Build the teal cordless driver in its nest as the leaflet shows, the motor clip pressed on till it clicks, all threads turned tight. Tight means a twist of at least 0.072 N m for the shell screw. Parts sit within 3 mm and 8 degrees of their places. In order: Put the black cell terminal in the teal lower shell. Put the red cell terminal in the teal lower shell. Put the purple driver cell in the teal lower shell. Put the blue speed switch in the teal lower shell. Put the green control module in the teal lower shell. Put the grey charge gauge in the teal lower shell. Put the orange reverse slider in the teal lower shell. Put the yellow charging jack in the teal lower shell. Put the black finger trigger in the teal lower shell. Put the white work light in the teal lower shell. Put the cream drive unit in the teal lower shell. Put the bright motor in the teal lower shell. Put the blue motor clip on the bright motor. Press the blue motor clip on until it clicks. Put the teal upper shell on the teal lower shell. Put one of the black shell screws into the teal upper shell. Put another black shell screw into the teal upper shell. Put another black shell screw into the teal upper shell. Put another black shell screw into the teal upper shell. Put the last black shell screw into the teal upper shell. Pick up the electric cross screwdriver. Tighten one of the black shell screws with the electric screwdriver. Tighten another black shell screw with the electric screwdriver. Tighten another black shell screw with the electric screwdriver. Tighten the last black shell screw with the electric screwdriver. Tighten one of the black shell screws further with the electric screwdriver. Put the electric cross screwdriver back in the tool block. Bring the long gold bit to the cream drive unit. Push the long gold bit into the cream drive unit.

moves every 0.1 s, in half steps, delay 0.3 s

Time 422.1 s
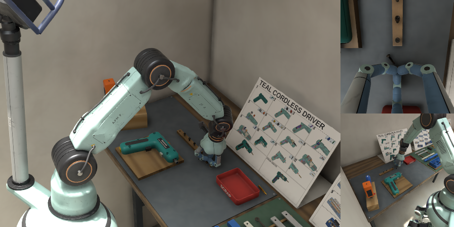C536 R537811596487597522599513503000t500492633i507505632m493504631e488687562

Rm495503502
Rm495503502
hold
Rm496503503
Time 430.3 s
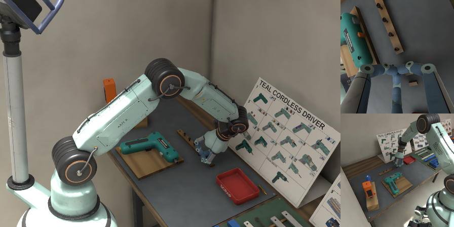C536 R531807599456587523577550461001t500493632i509504633m491504633e496696563

R490500480496530495500
R488500475496538495500
R489500470499544496500
R488500468499546498500
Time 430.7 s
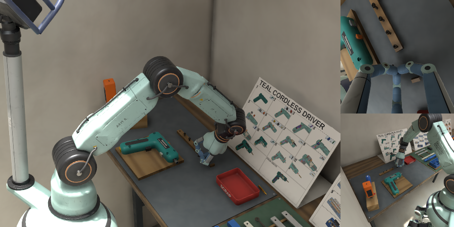C536 R530807596460588526572548450001t500493632i509504633m491504633e495694561

R487500471499546498500
R487500471502544499500
R489502470503544501500
R489502470505544502500
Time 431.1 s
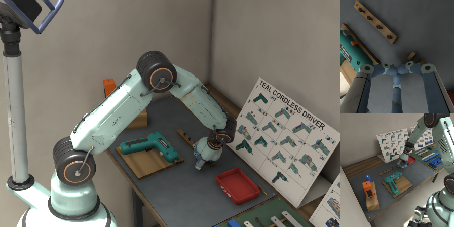C536 R528808590472589536553545429001t500493632i509504633m491504633e490686556

R487506473505542502500
R490514480505532502500
R495520487503520501500
R497518493501510502500
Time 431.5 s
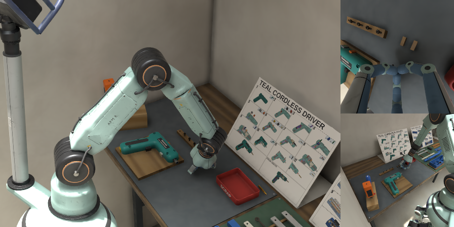C536 R526808584486588546526548416001t500493632i509504633m491504633e486681551

R499512498
R500508500
R500502500
hold
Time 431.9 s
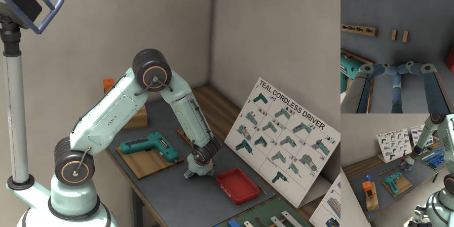C536 R525811582491587549514550415001t500493632i509504633m491504633e487681549

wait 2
R500502500
R500504500
R500506500
R500506500
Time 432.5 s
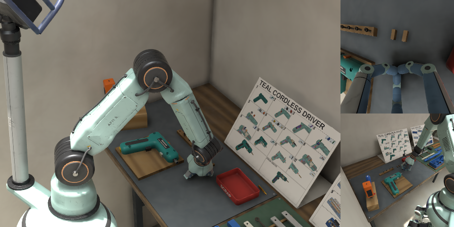C536 R525812582491587549514550415001t500493632i509504633m491504633e488681549

R500500500
hold
hold
hold
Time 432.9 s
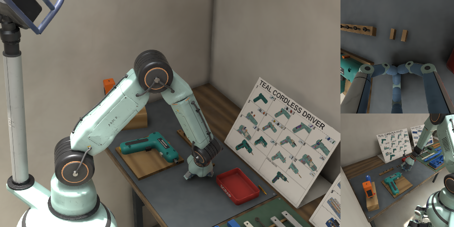C536 R525813582491587549514550415001t500493632i509503633m491503633e488682550

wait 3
Ri496499498m504499498
Rt500498500i499501499m501501499
Rt500495500i502502499m498502499
Ri502503499m497503499
Rt500496501i503503500
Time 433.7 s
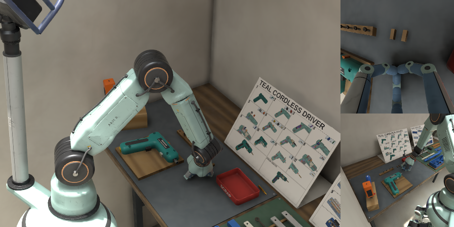C536 R525813582491587549514550415001t500493632i509504633m491504633e488682550

hold
Rm499501501
hold
hold
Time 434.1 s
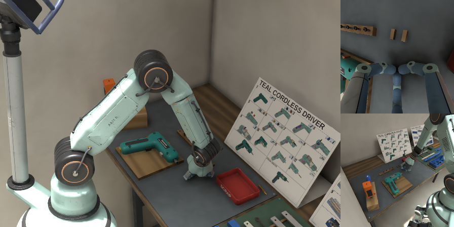C536 R525813582491587549514550415009t500487633i511506632m489506632e488682550

R500496500
R500488500499498498500i501501501m499501501
R501482502493490492500i500500501m500501500
R499482503484482485500m501500500
R497484503473472480500i499500500
R497486503468464478500m500499500
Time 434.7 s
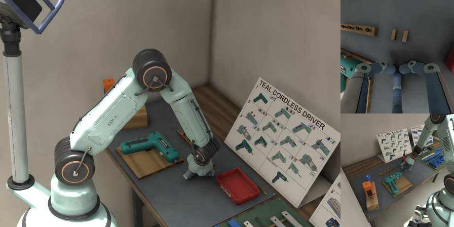C536 R525811582492587548516549414011t500487633i512507633m488507633e487681549

R500490504467462481500
R500490504465460481500
R498492505464458484500
R497494503463458486500
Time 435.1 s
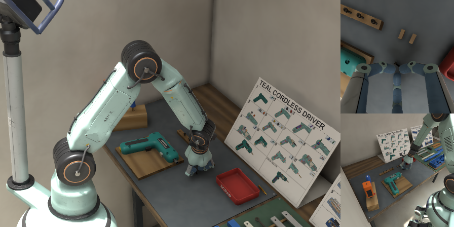C536 R524808582496596528542527413010t500487633i511507633m489506633e479676553

R499496503462458489500
R501498502463460493500
R499500503462460495500
R499502503461458498500
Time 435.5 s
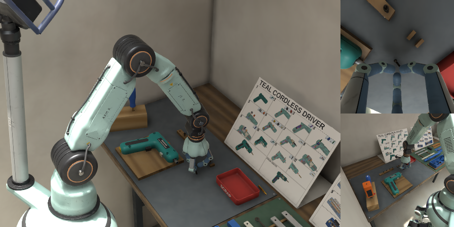C536 R524806582503600501569499428010t500487633i511507633m489506633e474674559

R499504503460460500500
R499504503460462502500
R499504503467468504500
R499502503474476504500
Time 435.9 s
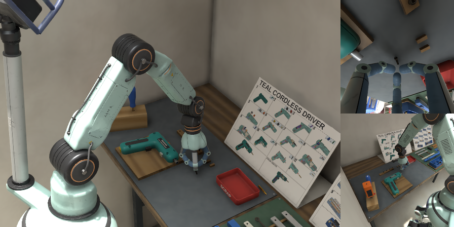C536 R524806582509596475587480455010t500487633i511507633m489506633e473677566

R498502501480484503500
R500502500486490503500
hold
R500500500498498501500
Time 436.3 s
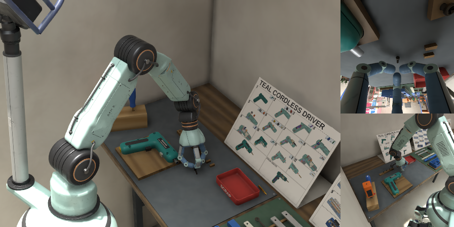C536 R524807582515589456595475481010t500487633i511507633m489506633e474682574

hold
hold
R499504498500502500500
R501510497500504500500
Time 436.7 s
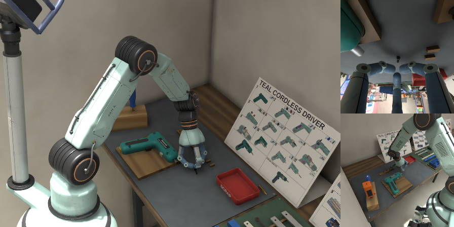C536 R525807582515587452596475485010t500487633i511507633m489506633e474684576

R503516497500508500500
R504520494500510500500
R502518495
R501514497
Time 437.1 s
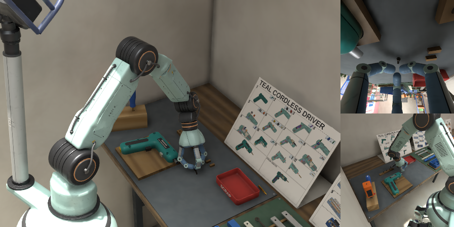C536 R525808581514587452595475483010t500487633i511507633m489506633e475684576

R500508500
hold
hold
hold
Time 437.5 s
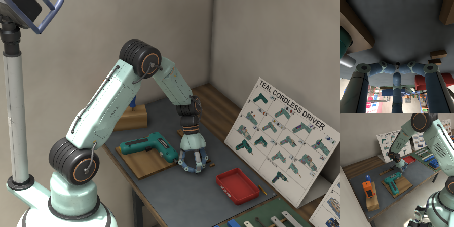C536 R525812581512587451595475480010t500487633i511507633m489506633e477687577

R500502500
R500504500
R500506500
R500508500
R500500500i500499500
hold
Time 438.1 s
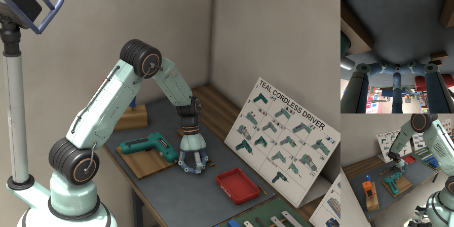C536 R525812581512587451595475480010t500487633i511507633m489506633e477688578

hold
hold
hold
hold
Rt500505500i496497500m505498500
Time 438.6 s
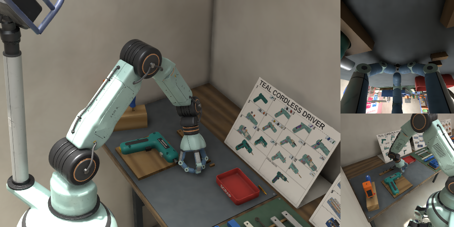C536 R525812581512587452595475480009t500487633i511506633m489506633e477688578

hold
R500502500t500505500i495497500m505498500
Ri497499500m505497500
Rt500502498i497498497m502498497
R500502500
Rm502499497
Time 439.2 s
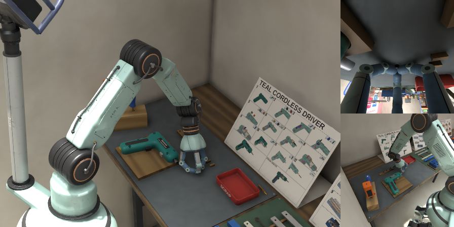C536 R525812581512587452595475480001t500491633i508504633m493504633e478688578

Ri498498498
hold
hold
R500500500
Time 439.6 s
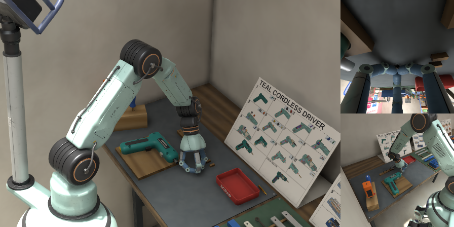C536 R525813581512587452595475480000t500491632i507505632m493504632e478688578

R500498500
R500494500
R500490500
R500488500
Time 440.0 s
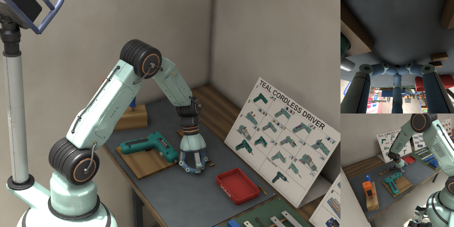C536 R525813581512587452595475480001t500491632i507505633m493504632e478688578

R500486500
R500486500
R500486500
R500486500
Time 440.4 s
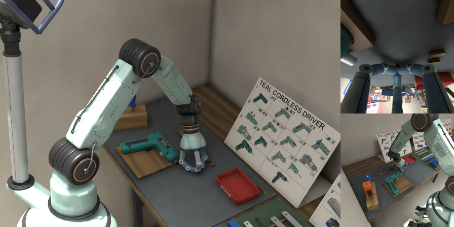C536 R525810581512587452595475480001t500491632i507505633m493504632e477687577

R500490500
R500494500
R500496500
hold
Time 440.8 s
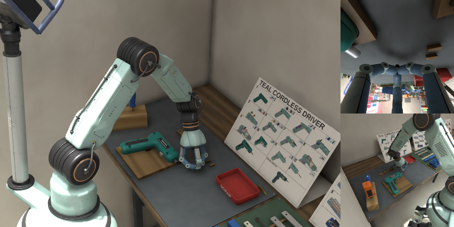C536 R525807581512587452595475480001t500491632i507505633m493504632e476685576

hold
hold
R503498503505500502500
R505496509510498505500
R509496514519494510500
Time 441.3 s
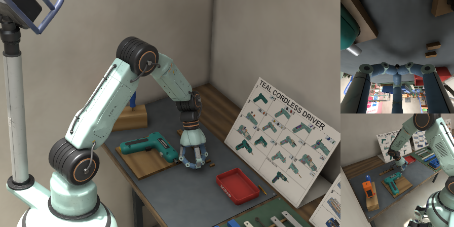C536 R525807581512587452595475480001t500491632i507505633m493504632e475684576

R512496521527490513500
R516494526534488517500
R520496529537486518500
R523498532539486517500
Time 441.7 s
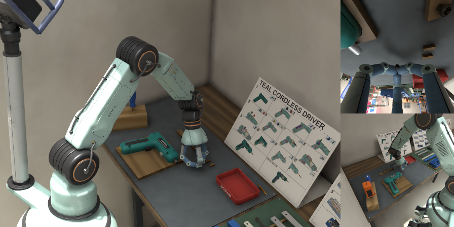C536 R526806583510591459596481480001t500491632i507505633m493504632e475683574

R521500533541486517500
R520504531540486515500i499497499
R520508529539486513500
R516510526537486512500
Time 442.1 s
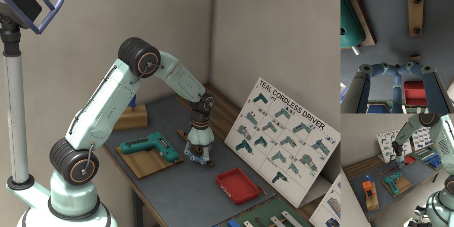C536 R530806590500599485599498486001t500491632i507505633m493504632e478681568

R515510522531488509500
R511514513521494505500
R506518504511498502500
R502514499
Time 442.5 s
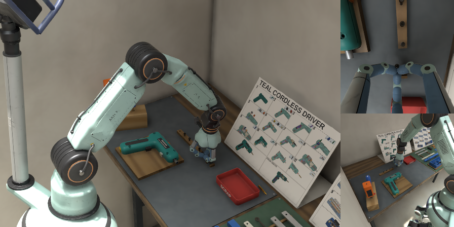C536 R533807597490599513599511498001t500491633i508504633m494504632e483683564

R502510499
hold
hold
hold
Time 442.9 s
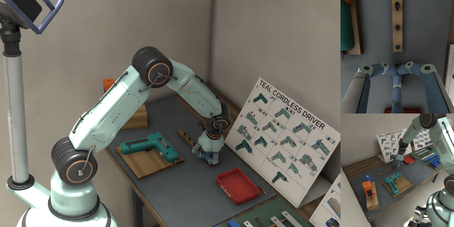C536 R535810599487597522599513502001t500491633i508504633m494504632e487686563

R499500498
R501500497
R501500497
R503500497
R503500497
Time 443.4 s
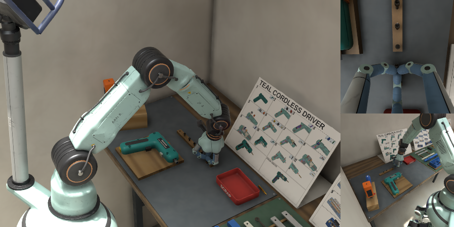C536 R535811599487597522599513502001t500491633i508504633m494504632e487687563

R502500495
R502500495
R502500495
R503500497
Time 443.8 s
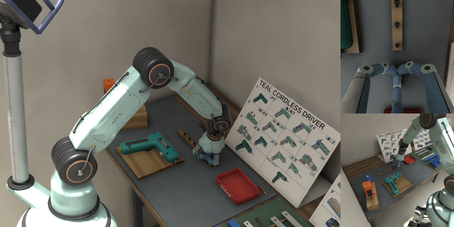C536 R536811598487597522599513502001t500491633i508504633m494504632e488687563

R503500497
R503500497497498499500
R501500497494500496500i497498498
R501500497492500495500
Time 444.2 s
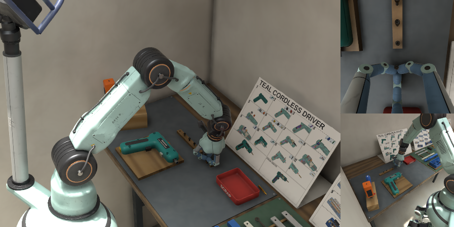C536 R536811597487597522599513502001t500491633i509504633m494504632e488687562

R501502497490500495500
R501502497489500494500
R500500500489500494500
R500500500492500497500
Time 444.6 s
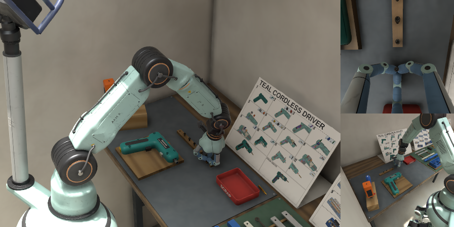C536 R536811597490598518599510502002t500490633i509504633m494504632e487686563

R500500500497500497500
Ri496498496
hold
hold
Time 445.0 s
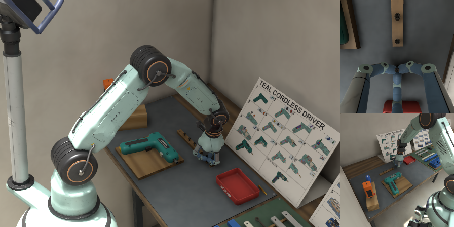C536 R537811596493599511600507501002t500490633i509504634m494504632e486686565

R500502500495500498500
R500502500492500497500
R500500500492500495500
R502500499492500495500
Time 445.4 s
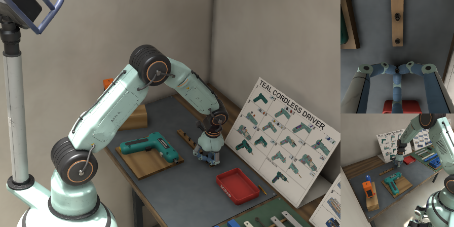C536 R537811596494599511600506501002t500491633i509505633m494504632e485686565

R500502500492500495500
R499502498492500497500
R499500498495500498500
R501500497495500498500
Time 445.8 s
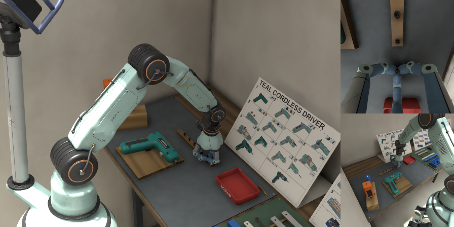C536 R537811596498600504600502501002t500491633i509505633m494504632e484685566

R500500500i496497498
Ri497499499
hold
hold
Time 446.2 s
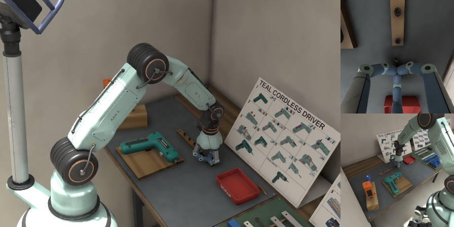C536 R537811596500600500600500501000t500492632i508504632m494503632e483685567

hold
hold
hold
R500498500
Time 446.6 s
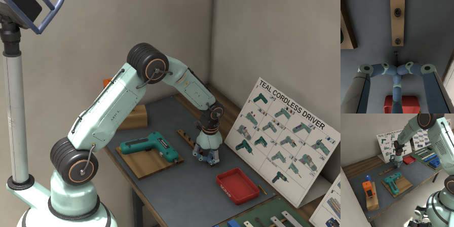C536 R537811596500600500600500501000t500492632i508504632m494503632e483686568

R500492500t500500499i499500500m499500500
R497484503494498496500t500497500i502502500m497502500
R494480507486498490500t500496500i503502500m496503500
R490486512477498485500m496502501
R487496516469496480500
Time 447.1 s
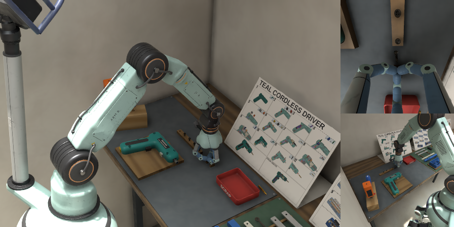C536 R537810596500600499600500501001t500491632i508504632m493504632e483685567

R486498518465494477500
R486498520466494479500
R489498517469496482500
R492500514475498484500
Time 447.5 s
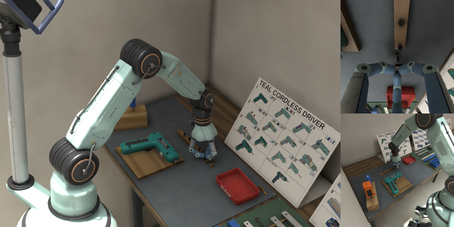C536 R535808598513597481599488505008t500488632i510506632m489506633e478684572

R494500507482498487500
R496500506488498492500
hold
hold
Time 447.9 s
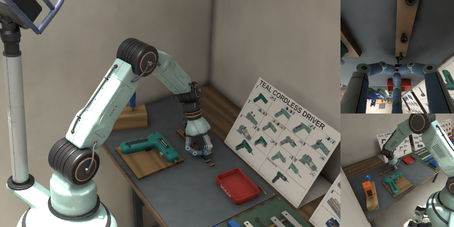C536 R533807601526589462597477512009t500488632i510506632m489506633e475688581

hold
R501502497
R501504497
R503508497500498500500
